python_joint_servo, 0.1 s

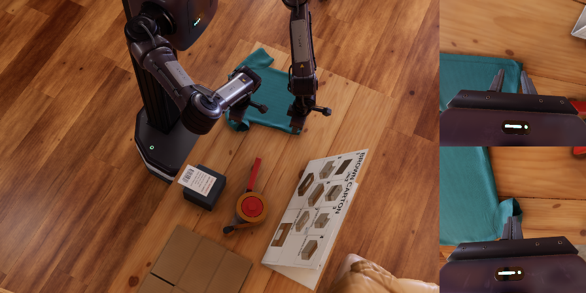R joints 90 28 -124 114 -59 -13 -18, 345 -105 52, 0 0 -100, 19 -98 0, 1. L joints 85 -5 -123 55 -59 14 -14, 539 -8 36, 0 0 -100, 20 -98 0, 36. Torso joints 775. Base. Camera 713 -864 1624, -21 36 -91, 86 51 0
right.servo_j([1.570, 0.480, -2.158, 1.997, -1.029, -0.234, -0.308])
right.gripper.move(0.001)
left.servo_j([1.476, -0.081, -2.152, 0.954, -1.036, 0.236, -0.245])
left.gripper.move(0.036)
torso.move(0.775)
base.move(0.000, 0.000, 0.000)

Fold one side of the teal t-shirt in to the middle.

left.servo_j([1.475, -0.079, -2.152, 0.955, -1.035, 0.235, -0.245])
